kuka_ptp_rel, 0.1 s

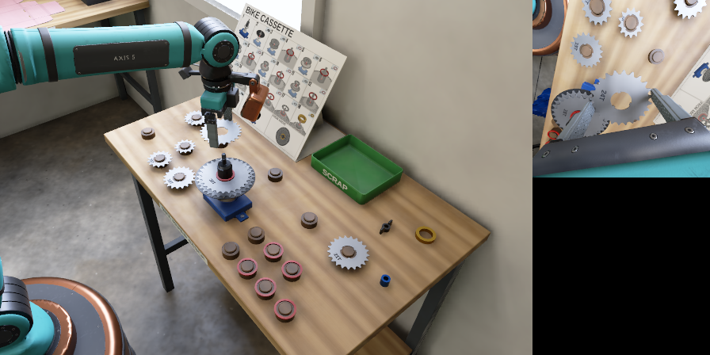R joints 17 2 97 0 80 43, 655 -185 140, 0 1 -100, 87 49 0, 99. Base. Camera 97 -847 789, 54 49 -69, 68 -73 0

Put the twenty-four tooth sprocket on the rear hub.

PTP_REL {A1 1.82, A2 -0.59, A3 -0.28, A4 0.26, A5 0.97, A6 -0.90}
GRIP(89.3)
